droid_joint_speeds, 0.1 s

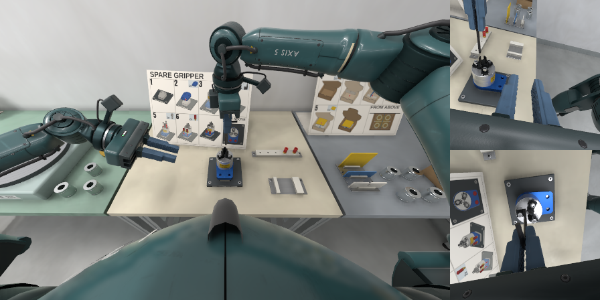R joints 103 14 -94 88 -77 90 -23, 455 -5 1058, 0 0 -100, -100 -10 0, 4. L joints 52 75 -59 124 -42 50 -68, 350 131 1062, -2 -92 -39, -100 2 0, 20. Torso joints 419. Base. Head 0 48. Camera 108 0 1345, 67 0 -74, 0 -100 0

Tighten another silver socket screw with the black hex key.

[-0.10, -0.05, 0.12, -0.08, -0.11, 0.11, -1.93, 1.00, 0.00, 0.01, 0.00, 0.00, 0.01, 0.00, -0.01, 0.82, 0.000, 0.000, 0.000, 0.00, 0.00, 0.00]
